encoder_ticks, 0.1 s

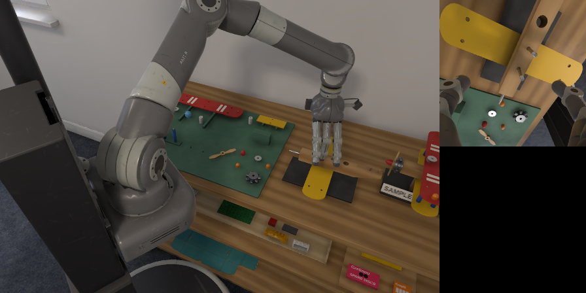R joints -37 57 -58 89 27 76 75, 656 -16 922, -5 -6 -100, -62 -78 8, 124, tips 0 -76 176, 30 125 157, 0 71 178, -30 125 157. Torso joints 773. Base. Camera -50 -518 1636, 40 63 -67, 84 -55 -2
1627,2701,1388,3065,2350,2912,2907,124,0,-76,176,30,125,157,0,71,178,-30,125,157,773,0,0,2048

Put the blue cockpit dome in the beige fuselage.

1593,2648,1423,3103,2316,2857,2776,108,0,-70,176,30,125,157,0,59,178,-30,125,157,773,0,0,2048
